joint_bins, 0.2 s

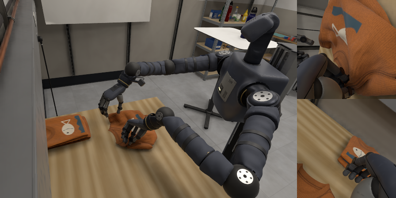R joints 75 3 -63 64 57 -63 20, 660 111 87, 1 16 -99, 80 59 10, 47, tips 15 16 124, 21 77 125, 4 78 125, -13 78 122, -28 80 109. L joints 62 58 -67 115 50 -59 -16, 567 227 27, 46 35 -81, -45 88 12, 0, tips 16 -41 124, 22 -54 127, 3 -49 126, -12 -46 122, -28 -49 109. Torso joints 549. Base. Camera 545 794 637, -5 -83 -55, -99 0 11

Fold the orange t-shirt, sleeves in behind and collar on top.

128 127 127 127 126 127 132 99 128 130 128 128 125 128 128 126 128 128 126 128 128 126 128 128 128 128 128 128 128 128 0 128 128 128 128 128 128 128 128 128 128 128 128 128 128 128 128 128 128 128
